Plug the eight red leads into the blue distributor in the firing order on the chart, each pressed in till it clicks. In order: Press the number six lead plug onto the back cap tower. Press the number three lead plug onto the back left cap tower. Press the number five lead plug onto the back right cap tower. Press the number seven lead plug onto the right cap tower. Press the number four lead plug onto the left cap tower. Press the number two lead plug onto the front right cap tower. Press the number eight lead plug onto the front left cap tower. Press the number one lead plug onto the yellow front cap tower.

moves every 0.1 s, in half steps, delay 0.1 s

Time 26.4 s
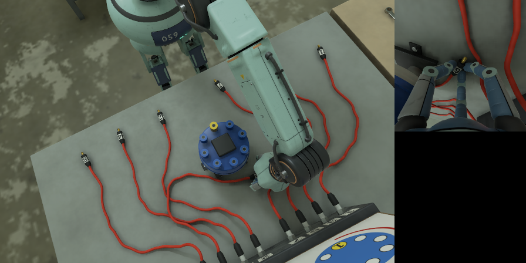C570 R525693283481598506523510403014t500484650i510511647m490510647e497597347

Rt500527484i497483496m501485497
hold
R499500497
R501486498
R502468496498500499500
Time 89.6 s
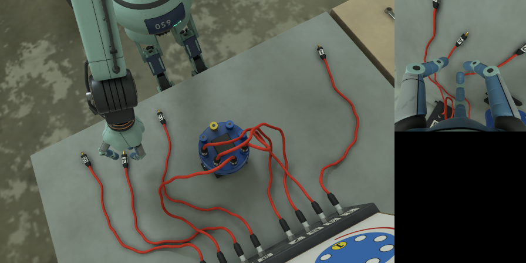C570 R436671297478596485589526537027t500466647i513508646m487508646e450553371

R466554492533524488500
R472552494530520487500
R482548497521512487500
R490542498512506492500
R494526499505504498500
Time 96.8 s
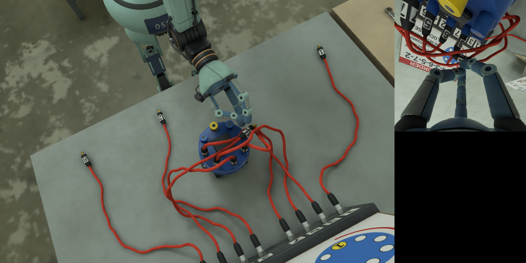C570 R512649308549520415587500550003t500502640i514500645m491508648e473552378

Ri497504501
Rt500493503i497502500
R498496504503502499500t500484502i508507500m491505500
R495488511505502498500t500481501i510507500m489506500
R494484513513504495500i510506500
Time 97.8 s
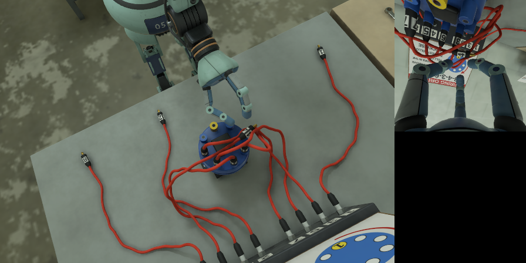C570 R511645310544538419590476537033t500475646i521512647m479512647e469542389

R503492497538518483500
R504492495538520483500
R505494493538522483500
R505496493536522483500
R505496493535524485500
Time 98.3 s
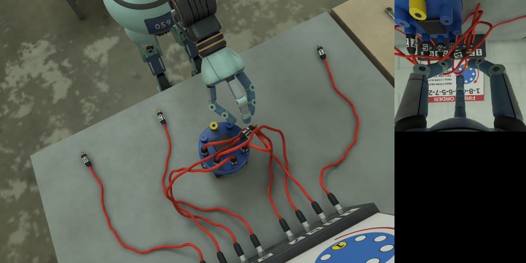C570 R511644309537559428588454507034t500475646i522512647m479512647e466536397

R504496491536524487500
R506496492536526487500
R504500491533526488500
R508500491533526488500
R507500488534528491500
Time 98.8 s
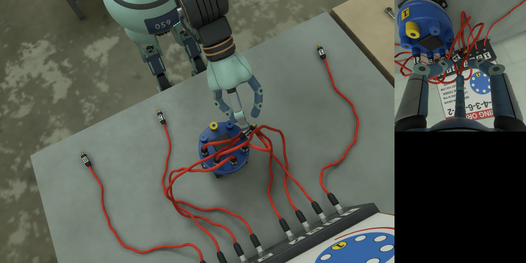C570 R512644307530576443579447470034t500475646i522512647m479512647e466535398

R505502489531526494500
R505504489527524494500
R507504490520518493500
R507506490514512497500
R503506493509508499500
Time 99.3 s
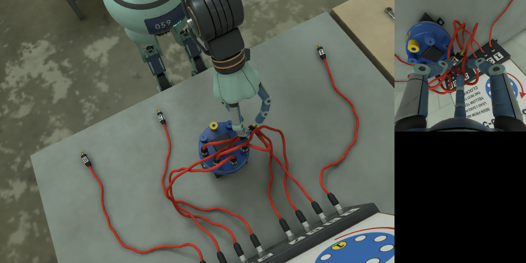C570 R514645305524587457566453441034t500475646i522512647m479512647e468538394

hold
hold
Rt500497500i498499500m502499500
Rt500493500i492496500m508495500
hold
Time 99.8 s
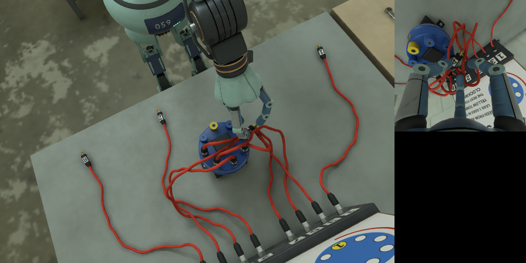C570 R514645304523588459565455438033t500474646i521512647m479512647e468540392

Ri492496500m508496500
hold
Ri497498500
hold
hold
hold
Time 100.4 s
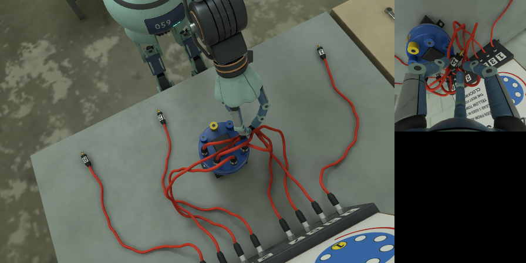C570 R514645304523588459565455438023t500468646i512507647m488507647e468540392

hold
R498502499501500498500
R494506498502502494500
R490508498505502493500
R490508498505502493500
R492506499503502493500
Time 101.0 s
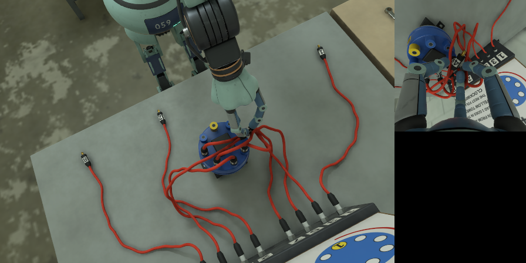C570 R513646304526589461562454437023t500468646i512507647m488507647e468540391

R494508498502502494500
R500508496
R502510494
R505508493
R505506493
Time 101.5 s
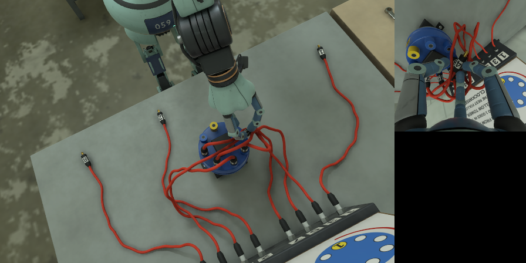C570 R512649303528588462560453435023t500468646i512507647m488507647e467541389

R505506493
R506508492
R506506492
R505506493
R502508494
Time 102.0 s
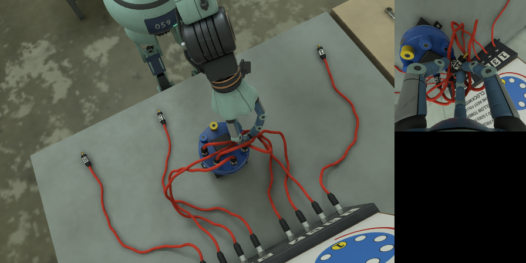C570 R514650301528588462560453435023t500468646i511506647m488507647e468543387

R502508494
R502508496
Rm499499500
hold
hold
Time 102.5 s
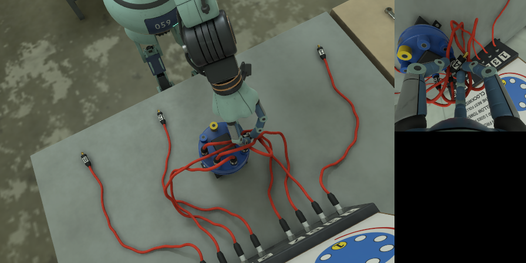C570 R514651300528588462560453435022t500468646i511507647m489507646e469544386

Rt500503500
hold
Rt500503500
hold
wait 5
R501504498500500500500
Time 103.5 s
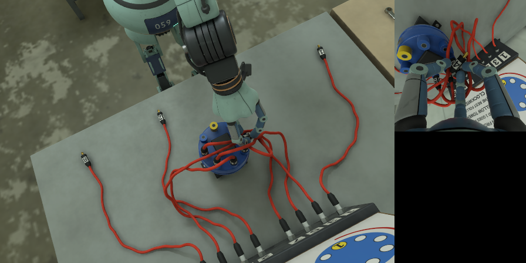C570 R514651300528588462560453435020t500472646i511507647m489507646e469544386

R503504499496500500500
R502504501489502500500
R501504503485504500500
R500506500483504499500
R500504500484502497500
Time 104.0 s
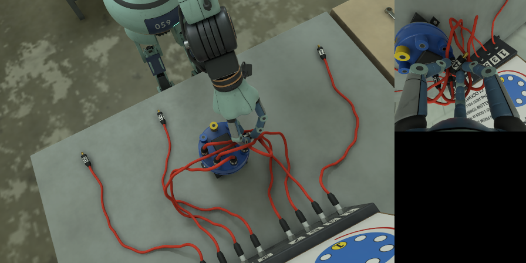C570 R514652300528585455559448438020t500472646i511507646m489506646e469543388

R502502501484500497500
R500502500487502499500
R498502499494502499500
hold
hold
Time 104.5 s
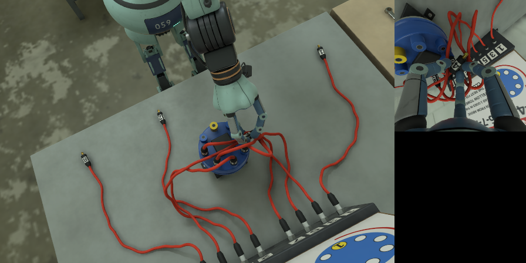C570 R514652300528578445557440444020t500472646i511507646m489506646e470542389

R498502499496500500500
R498504499489502500500
R498504499484502497500
R498504499481500494500i501501500
R498504499479498489500i502501500
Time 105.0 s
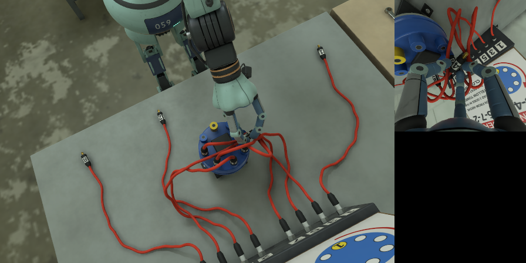C570 R514652300528574439556436448019t500472646i511506646m489506646e470542389

R499504497478496484500i503502500
R501504498483496480500i503502501
R500504500486494477500
R500504500491494476500i500500501
R501504498493494480500i498499500
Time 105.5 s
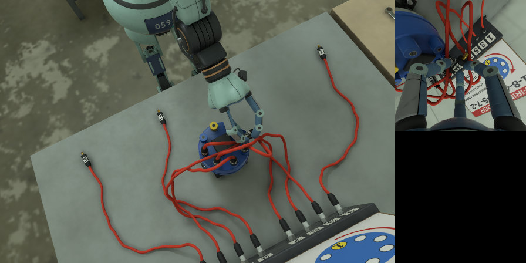C570 R514653300541557429546420461022t500472646i514508647m489506646e469544386

R501504498496494485500
R501504498498496488500
hold
hold
Rt500509501i498499500m502500500
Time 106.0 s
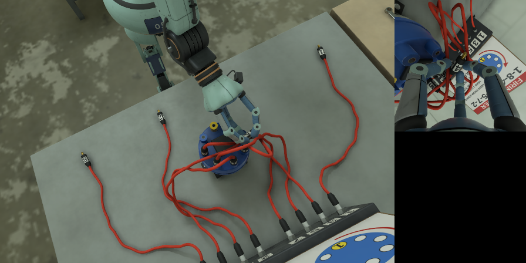C570 R514653300550550429536414465021t500472646i512507647m488506647e468546383

Rt500508503
Rt500509502i497499500
Rt500510501i496498499m502499499
Rt500511501i495497498m503497499
Rt500512499i494495496m504495498
